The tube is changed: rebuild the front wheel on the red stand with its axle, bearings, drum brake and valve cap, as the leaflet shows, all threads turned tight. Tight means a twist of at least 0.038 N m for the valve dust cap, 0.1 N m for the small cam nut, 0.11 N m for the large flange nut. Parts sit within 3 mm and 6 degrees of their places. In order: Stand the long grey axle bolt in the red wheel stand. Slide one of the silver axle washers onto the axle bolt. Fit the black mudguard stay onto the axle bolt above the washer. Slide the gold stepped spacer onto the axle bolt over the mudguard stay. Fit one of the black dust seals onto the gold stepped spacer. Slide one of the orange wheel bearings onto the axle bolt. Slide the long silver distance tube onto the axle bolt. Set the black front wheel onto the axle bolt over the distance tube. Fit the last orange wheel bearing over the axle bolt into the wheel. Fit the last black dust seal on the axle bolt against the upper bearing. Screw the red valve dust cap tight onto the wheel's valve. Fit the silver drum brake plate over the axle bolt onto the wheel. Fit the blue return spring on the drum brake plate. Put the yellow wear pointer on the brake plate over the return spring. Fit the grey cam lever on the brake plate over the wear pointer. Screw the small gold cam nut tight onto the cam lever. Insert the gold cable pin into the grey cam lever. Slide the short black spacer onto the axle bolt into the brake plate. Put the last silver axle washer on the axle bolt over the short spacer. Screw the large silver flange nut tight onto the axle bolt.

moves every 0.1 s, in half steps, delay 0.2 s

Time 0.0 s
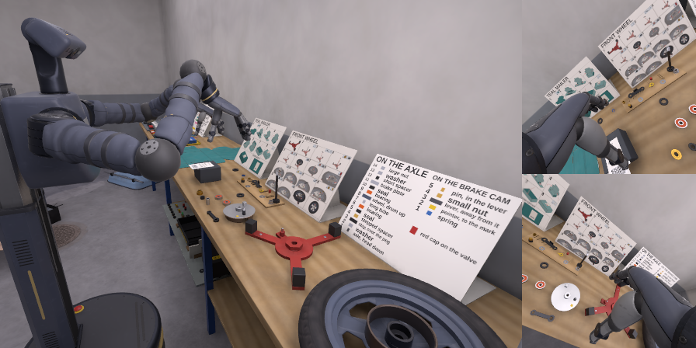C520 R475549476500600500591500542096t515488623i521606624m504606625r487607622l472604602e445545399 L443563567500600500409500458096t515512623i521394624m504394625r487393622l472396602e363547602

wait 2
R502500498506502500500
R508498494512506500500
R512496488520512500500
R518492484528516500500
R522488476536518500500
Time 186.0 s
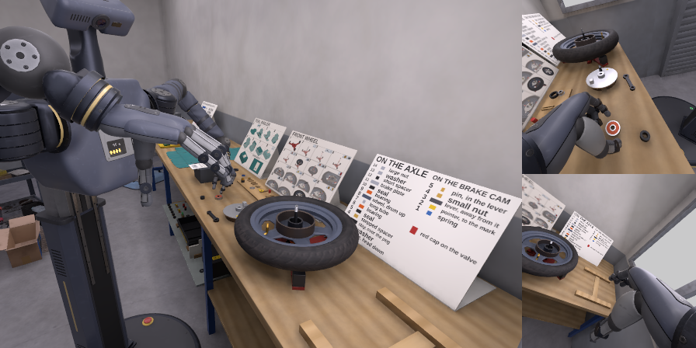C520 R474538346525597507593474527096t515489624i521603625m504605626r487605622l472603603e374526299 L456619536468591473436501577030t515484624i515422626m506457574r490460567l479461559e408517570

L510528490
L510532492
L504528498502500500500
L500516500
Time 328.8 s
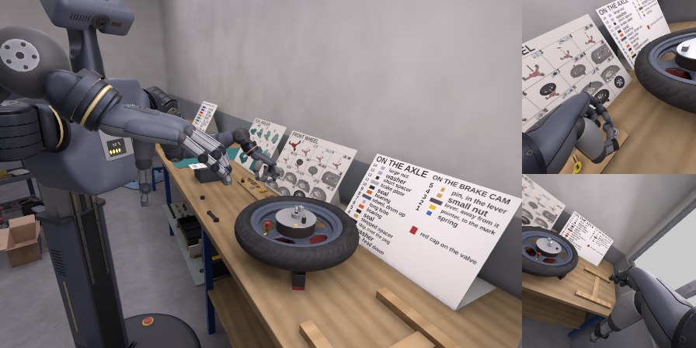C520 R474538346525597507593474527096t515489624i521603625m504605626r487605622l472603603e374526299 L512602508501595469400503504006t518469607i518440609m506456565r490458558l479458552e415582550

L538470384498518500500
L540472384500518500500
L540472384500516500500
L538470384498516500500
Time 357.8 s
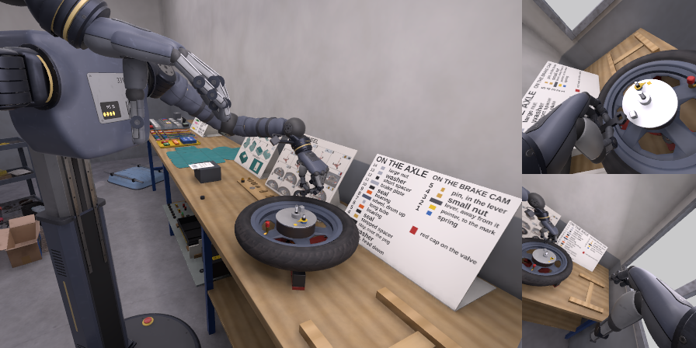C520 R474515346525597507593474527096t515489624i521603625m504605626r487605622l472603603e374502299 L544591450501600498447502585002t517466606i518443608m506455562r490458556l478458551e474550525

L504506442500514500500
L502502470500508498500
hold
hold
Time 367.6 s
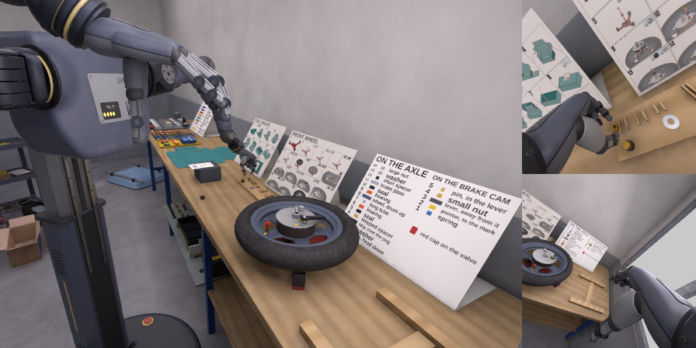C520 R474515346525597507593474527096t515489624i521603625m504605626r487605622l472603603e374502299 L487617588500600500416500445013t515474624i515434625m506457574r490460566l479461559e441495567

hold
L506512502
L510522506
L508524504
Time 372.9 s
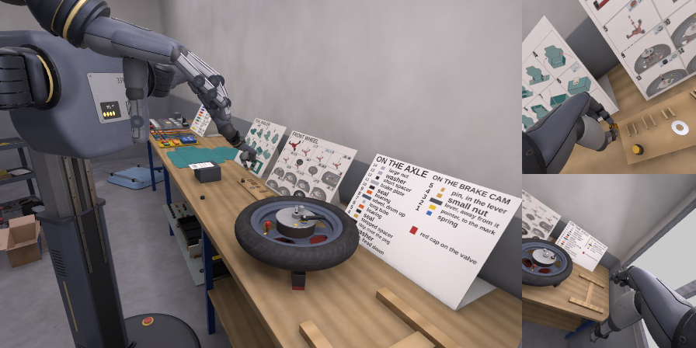C520 R474515346525597507593474527096t515489624i521603625m504605626r487605622l472603603e374502299 L488612589500600500416500445002t515466624i516442625m507455562r490458556l478458551e422498570

hold
hold
hold
hold
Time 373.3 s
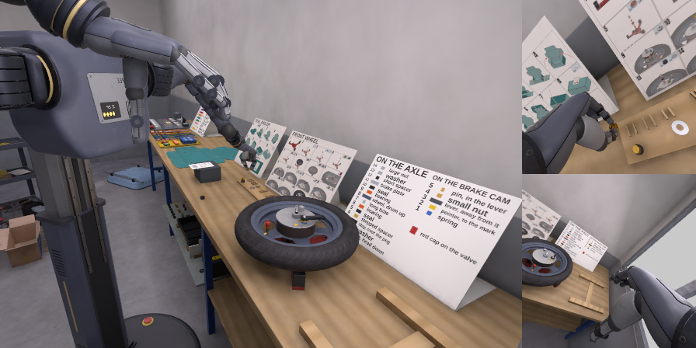C520 R474515346525597507593474527096t515489624i521603625m504605626r487605622l472603603e374502299 L488612589500600500416500445002t515466624i516442625m507455562r490458556l478458551e420500571

L506496478500502500500
L514490454
L520484428500504500500
L528480406500506500500
L532478392500506502500
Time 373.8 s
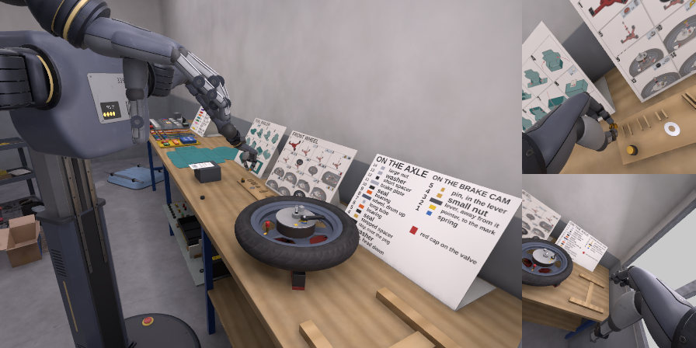C520 R474515346525597507593474527096t515489624i521603625m504605626r487605622l472603603e374502299 L490610582500600500416500446002t515466624i516442625m507455562r490458556l478458551e420499571

L534478386500508502500
L534478384500508500500
L534478386500508500500
L534476384500506500500
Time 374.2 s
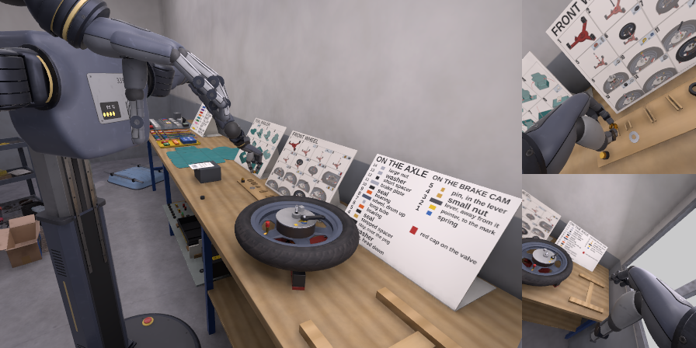C520 R474515346525597507593474527096t515489624i521603625m504605626r487605622l472603603e374502299 L497605559500600500413500451002t515466624i516442625m507455562r490458556l478458551e426499570

L534476384500506500500
L534478384498508500500
L536478384498508500500
L536476384500508500500
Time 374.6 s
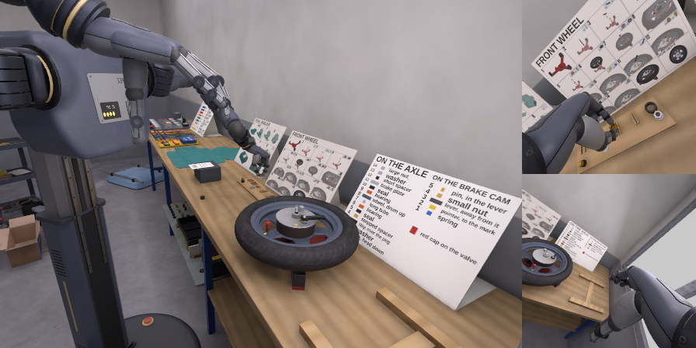C520 R474515346525597507593474527096t515489624i521603625m504605626r487605622l472603603e374502299 L505600530500600500410500456002t515466624i516442625m507455562r490458556l478458551e439504568

L534476384500508500500
L534478386500506500500e592518454
L534476384500506500500
L536474384500508500500
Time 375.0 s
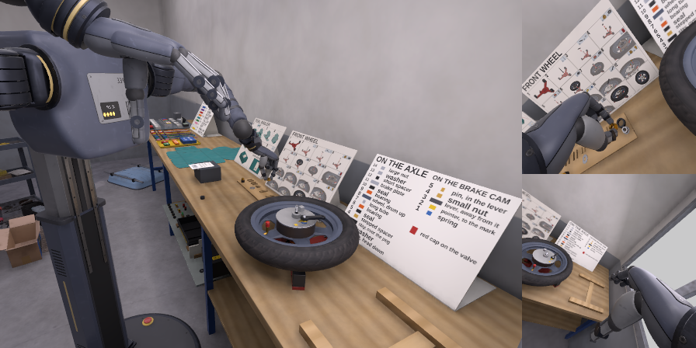C520 R474515346525597507593474527096t515489624i521603625m504605626r487605622l472603603e374502299 L513595504500600500408500461002t515466624i516442625m507455562r490458556l478458551e458510559

L532478384500508502500
L534478386500506500500
L534476384500506500500e578504412
L534476384500508500500e570498410
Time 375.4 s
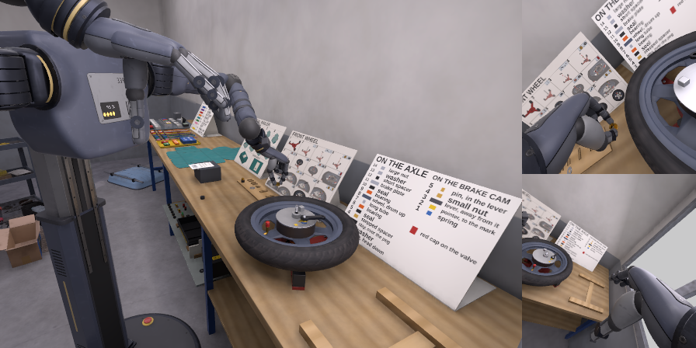C520 R474515346525597507593474527096t515489624i521603625m504605626r487605622l472603603e374502299 L520590482499600500406499466002t515466624i516442625m507455562r490458556l478458551e477513544

L534476384500508500500e562498404
L532476384500506500500
L532478386498506500500
L530490400498506498500
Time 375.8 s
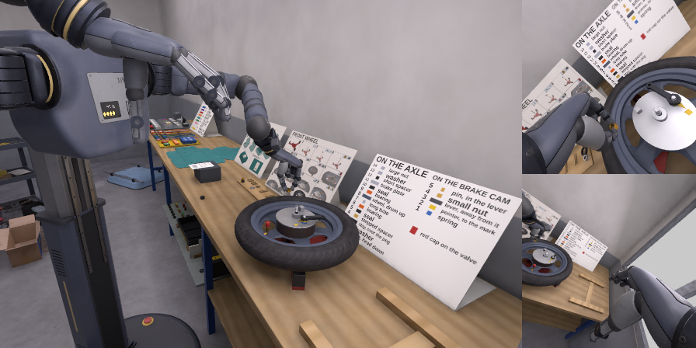C520 R474515346525597507593474527096t515489624i521603625m504605626r487605622l472603603e374502299 L527585457499600501404499470002t515466624i516442625m507455562r490458556l478458551e491513523

L524506418500506498500
L514522450e512510450
L504532482e504510478
L500522500
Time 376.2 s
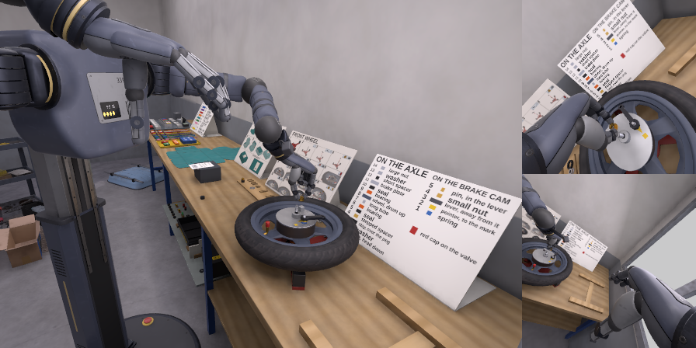C520 R474515346525597507593474527096t515489624i521603625m504605626r487605622l472603603e374502299 L533584436500600501403500475002t515466624i516442625m507455562r490458556l478458551e496515506

hold
L500500502
hold
L500500498
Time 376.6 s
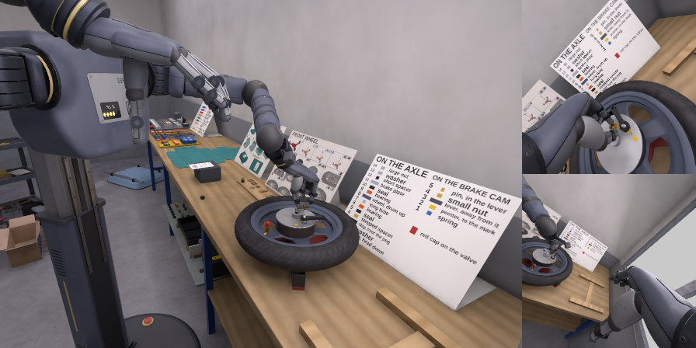C520 R474515346525597507593474527096t515489624i521603625m504605626r487605622l472603603e374502299 L534588435500600500403500474002t515466624i516442625m507455562r490458556l478458551e496516505

L502504490
L504508482
L504508484
L502508490
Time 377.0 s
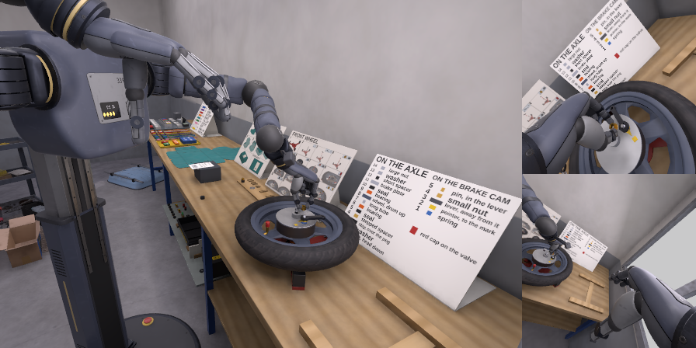C520 R474515346525597507593474527096t515489624i521603625m504605626r487605622l472603603e374502299 L534589434500600500403500475002t515466624i516442625m507455562r490458556l478458551e496517503

L500510496
L500510498
L500510500
L500510500
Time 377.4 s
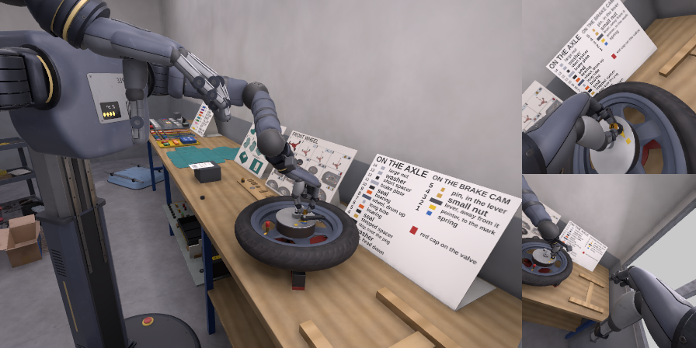C520 R474515346525597507593474527096t515489624i521603625m504605626r487605622l472603603e374502299 L534591432500600500403500475002t515466624i516442625m507455562r490458556l478458551e497518502

L500506500
hold
hold
Lt501496499i501504499m500500501r500500501l500500501
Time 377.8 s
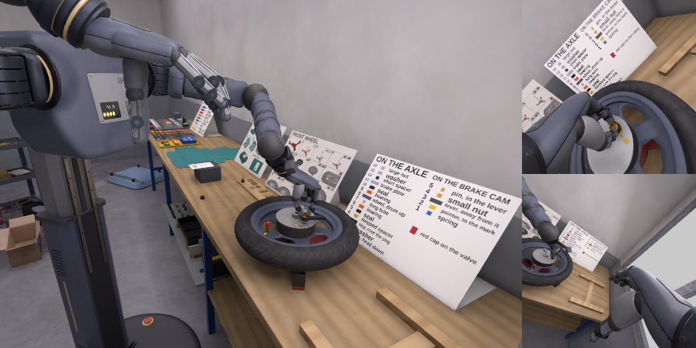C520 R474515346525597507593474527096t515489624i521603625m504605626r487605622l472603603e374502299 L535592432500600500403500475002t515466624i516442625m507455562r490458556l478458551e496519501

Lt500504500i500496500m500500502r500501502
Lt500505500i500495500m500500503r500501503l500501502
hold
Lt501502500i499498500m500500502r500500502l501501502
Lm500501502
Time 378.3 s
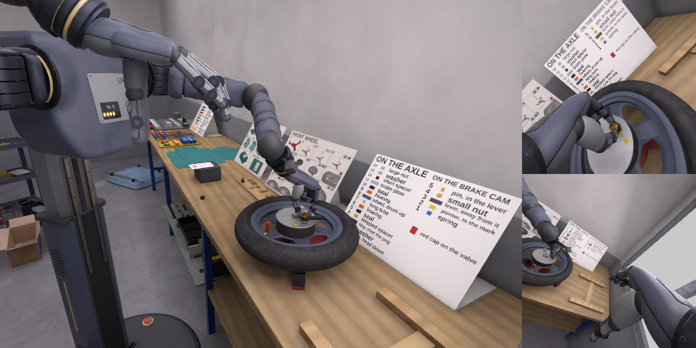C520 R474515346525597507593474527096t515489624i521603625m504605626r487605622l472603603e374502299 L534592432500600500403500475009t515470624i516438625m507455565r490459559l478459553e496519501

Lt501499500i500501500r500500502
Lt501495499i501505499m500500502l500500501
Lt500490498i501510498
Lt500487497i501513497
Lt498490498i502511498r500500501
Lt498490498
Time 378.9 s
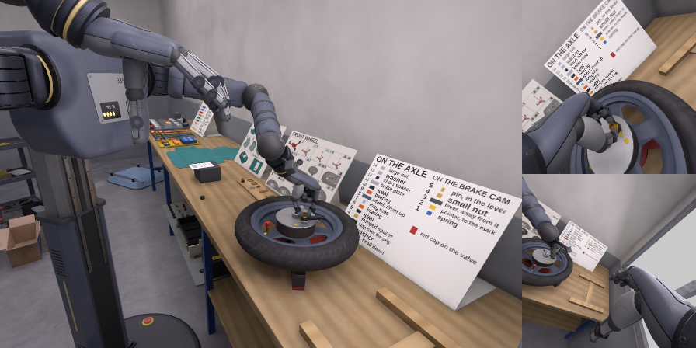C520 R474515346525597507593474527096t515489624i521603625m504605626r487605622l472603603e374502299 L534592432500600500403500475002t516466623i516442625m507456568r490459561l478459554e496519501

Ll500500501
Lt498489497i503511496m500500501
Lt498489497
Lt498488497i503512496
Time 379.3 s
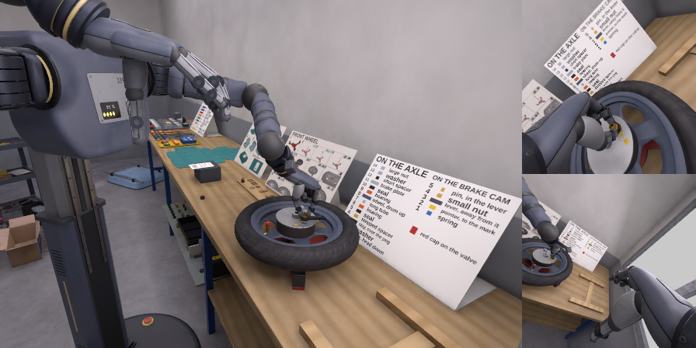C520 R474515346525597507593474527096t515489624i521603625m504605626r487605622l472603603e374502299 L535592432500600500403500474001t514465624i517442626m507456568r490459562l478459555e496519501

Lt499487497
Li501512496
hold
Lt497498500i503502500
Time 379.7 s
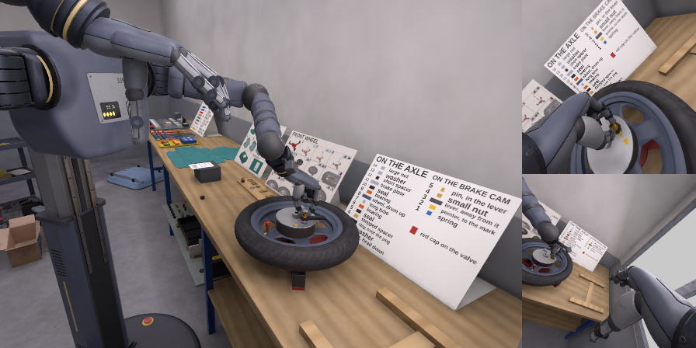C520 R474515346525597507593474527096t515489624i521603625m504605626r487605622l472603603e374502299 L534592432500600500403500474000t509463624i522444626m507456569r490459562l478459555e496519501

Lt495501500i505499500
Lt495502500i504498500
Lt499504500i500496500
Lt505506500i494494500
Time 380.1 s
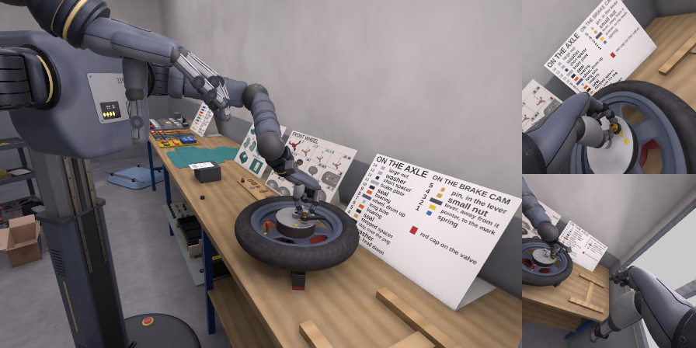C520 R474515346525597507593474527096t515489624i521603625m504605626r487605622l472603603e374502299 L534592432500600500403500474000t504463624i527445626m507456569r490459562l478459555e496519501

Lt511506500i490494500
Lt511504500i490496500
Lt507499499i494502499
Lt503493498i499508498
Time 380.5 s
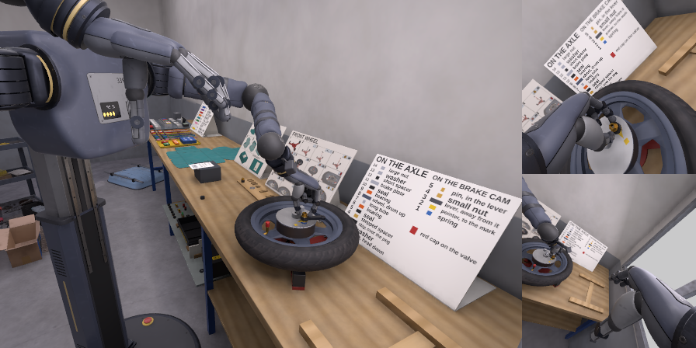C520 R474515346525597507593474527096t515489624i521603625m504605626r487605622l472603603e374502299 L534592432500600500403500474008t513470624i518438626m507456569r490459562l478459555e496519501

Lt501488498i501512498
Lt499489498i502511498
Lt498490498i502511497
Lt498490497
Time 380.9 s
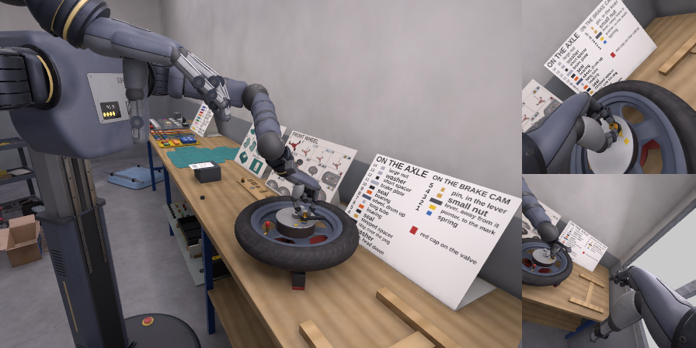C520 R474515346525597507593474527096t515489624i521603625m504605626r487605622l472603603e374502299 L534592432500600500403500474002t516466624i516442626m507456569r490459562l478459555e496519501

Lt498489497i502511496
Li503511496
Lt499488497i504511496
Lt499487497
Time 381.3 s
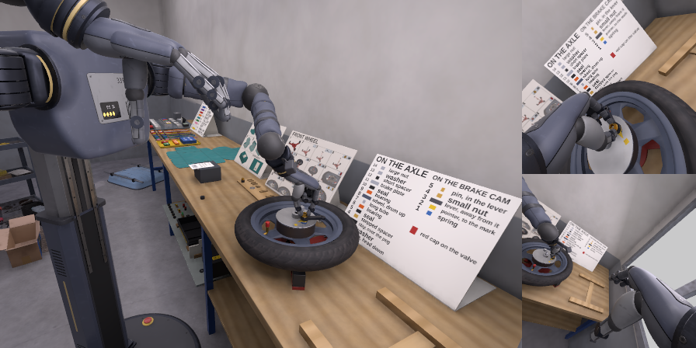C520 R474515346525597507593474527096t515489624i521603625m504605626r487605622l472603603e374502299 L535592432500600500403500474001t512466624i517443625m507456569r490459562l478459555e496519501

Li502511497
Lt502488498i501511497
Lt497498500i502502500
Lt496500500i503500500
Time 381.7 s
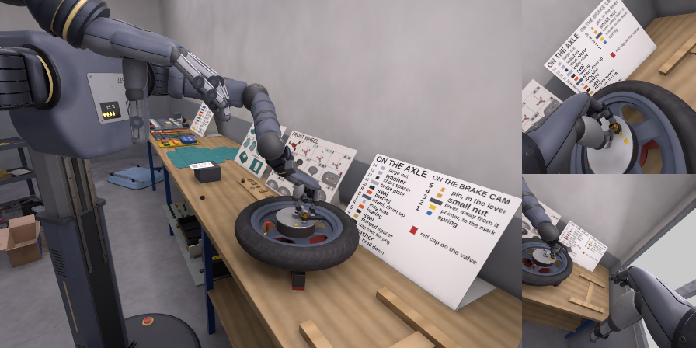C520 R474515346525597507593474527096t515489624i521603625m504605626r487605622l472603603e374502299 L534592432500600500403500474000t508462624i523445626m507456569r490459562l478459555e496519501

Lt495502500i504498500
Lt498503500i502497500
Lt503506500i497495500
L500500500t509506500i491494500
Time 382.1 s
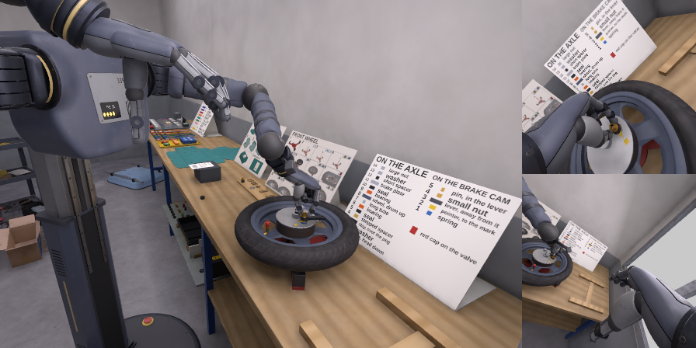C520 R474515346525597507593474527096t515489624i521603625m504605626r487605622l472603603e374502299 L534592432500600500403500474000t503463624i527444626m507456569r490459562l478459555e496519501

Lt512505500i489495500
Lt509501499i493499499
Lt505495499i498505499
Lt502490498i501511498
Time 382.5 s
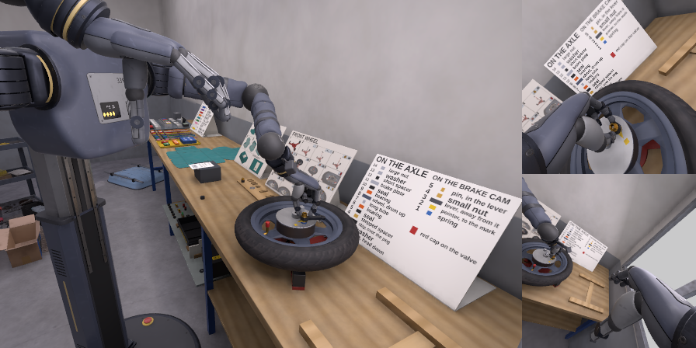C520 R474515346525597507593474527096t515489624i521603625m504605626r487605622l472603603e374502299 L535592432500600500403500474008t513470624i517438626m507456569r490459562l478459555e496519501

Lt501488498i501512498
Lt498490498i501511497
Lt498490497
Lt498489497i503511496
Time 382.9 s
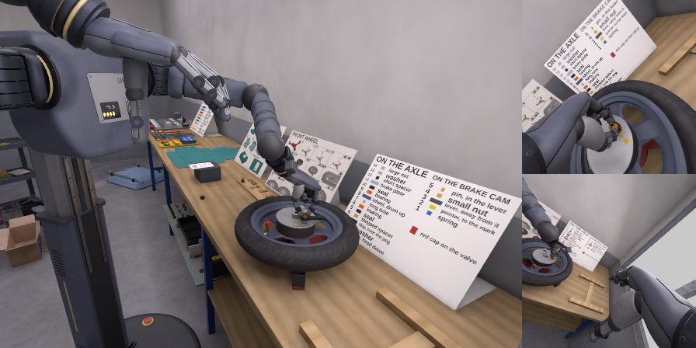C520 R474515346525597507593474527096t515489624i521603625m504605626r487605622l472603603e374502299 L535592432500600500403500474002t516466624i516442626m507456569r490459562l478459555e496519501

Lt498489497
Lt498488497i503511496
Lt499487497i503511496
hold
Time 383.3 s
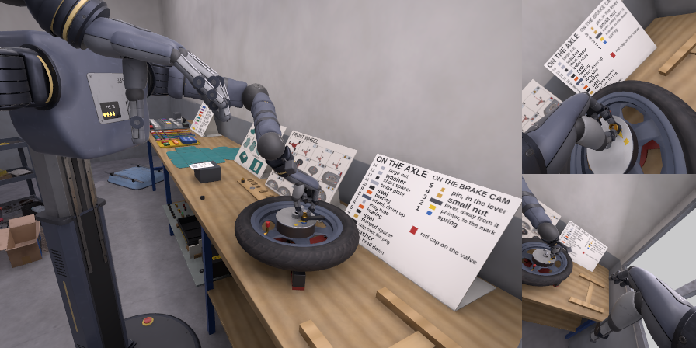C520 R474515346525597507593474527096t515489624i521603625m504605626r487605622l472603603e374502299 L535592432500600500403500474001t512466624i518443625m507456569r490459562l478459555e496519501

Lt501487498i502511497
Li500511497
Lt496499500i503501500
Lt495502499i505499499
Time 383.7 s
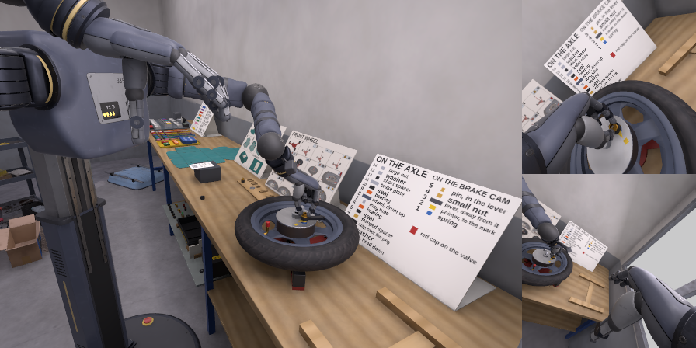C520 R474515346525597507593474527096t515489624i521603625m504605626r487605622l472603603e374502299 L534592432500600500403500474000t508462624i523445626m507456569r490459562l478459555e496519501

Li504498499
Lt501505500i499495500
Lt507506500i493493500
Lt511506500i489494500
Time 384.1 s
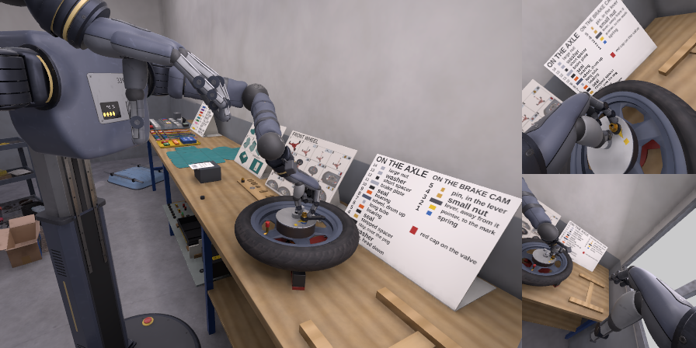C520 R474515346525597507593474527096t515489624i521603625m504605626r487605622l472603603e374502299 L535592432500600500403500474000t503464623i527443625m507456569r490459562l478459555e496519501

Lt510503500i491498500
Lt506498500i495503500
Lt503492499i500509499
Lt501488497i501512497
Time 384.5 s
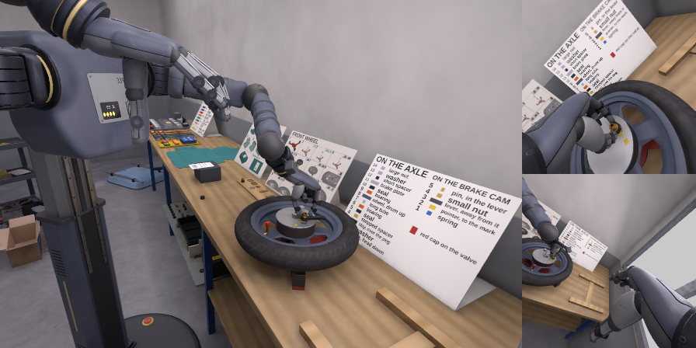C520 R474515346525597507593474527096t515489624i521603625m504605626r487605622l472603603e374502299 L535592432500600500403500474007t515469624i516439625m507456569r490459562l478459555e496519501

Lt499489497i502511497
Lt498490497
Lt498489497
Li503511497
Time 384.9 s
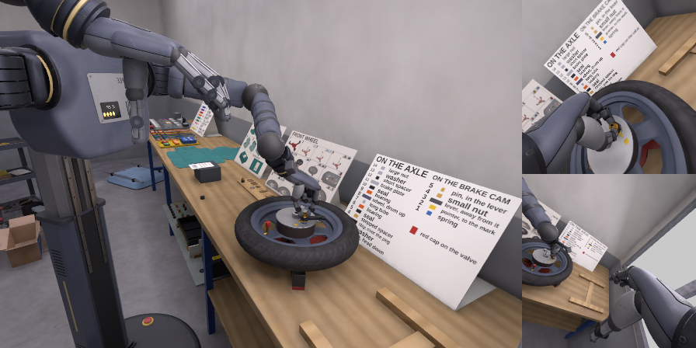C520 R474515346525597507593474527096t515489624i521603625m504605626r487605622l472603603e374502299 L535592432500600500403500474002t514466624i516442625m507456569r490459562l478459555e496519501

Lt499488497
Lt499488497i503511496
Lt499487497i502511496
Lt500487498i502511497
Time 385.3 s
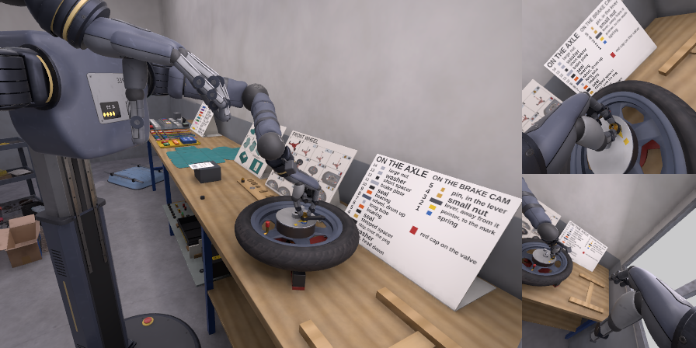C520 R474515346525597507593474527096t515489624i521603625m504605626r487605622l472603603e374502299 L535592432500600500403500474001t511465624i519443626m507456569r490459562l478459555e496519501

Li501511497
Lt498498500i503502500
Lt496501500i504499500
Lt495502499i504498499
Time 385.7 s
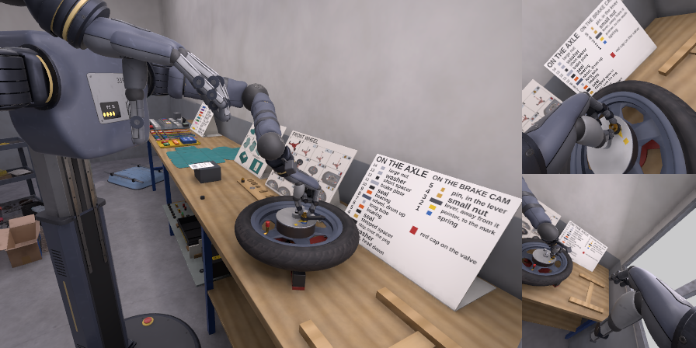C520 R474515346525597507593474527096t515489624i521603625m504605626r487605622l472603603e374502299 L534592432500600500403500474000t506462624i524446626m507456569r490459562l478459555e496519501

Lt499504499i501496499
Lt505506500i496494500
Lt510506500i490494500
Lt511505500i489496500
